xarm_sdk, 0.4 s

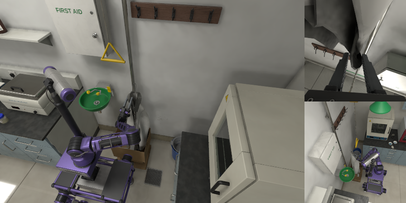R 210 521 1065, 19 77 61, -97 26 -2, 31. Camera 597 -403 2047, -14 68 -72, 98 20 0
arm.set_servo_cartesian([209.7, 521.2, 1064.6, -1.5, 52.3, 73.9])
arm.set_gripper_position(329)

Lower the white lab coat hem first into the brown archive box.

arm.set_servo_cartesian([210.4, 537.0, 1064.7, -0.4, 53.2, 74.8])
arm.set_gripper_position(237)
